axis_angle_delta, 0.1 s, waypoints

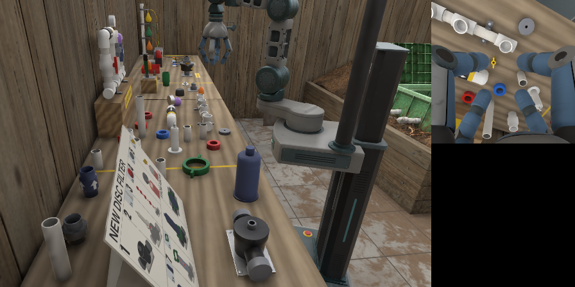R 471 -168 329, 0 0 -100, 0 100 0, 54, tips 0 -37 157, 36 0 157, 0 36 157, -36 0 157. Base. Camera 189 1161 558, 17 -89 -43, -98 -21 4

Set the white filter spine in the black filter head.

position: -0.1 0.0 0.0; rotation: 0.38 -0.92 0.11 0.1; gripper: 5.4; thumb: 0.0 0.0 0.0; index: 0.0 0.0 0.0; middle: 0.0 0.0 0.0; ring: 0.0 0.0 0.0
base: 4.9 0.0 -1.0
